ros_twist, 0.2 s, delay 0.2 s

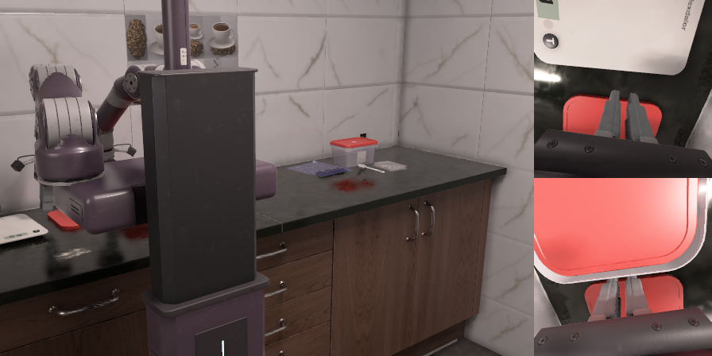R 607 -87 907, 9 -9 -99, -100 0 -9, 13. L 606 105 907, 9 9 -99, 100 0 9, 13. Base. Camera -1085 540 1411, 78 -57 -25, -59 -81 0

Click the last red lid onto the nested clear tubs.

right_twist: {linear: {x: -0.002, y: 0.003, z: -0.002}, angular: {x: 0.00, y: 0.00, z: 0.00}}
right_gripper: {position: 0.013}
left_twist: {linear: {x: 0.000, y: 0.000, z: 0.000}, angular: {x: 0.00, y: 0.00, z: 0.00}}
left_gripper: {position: 0.013}
cmd_vel: {linear: {x: 0.000, y: 0.000}, angular: {z: 0.00}}
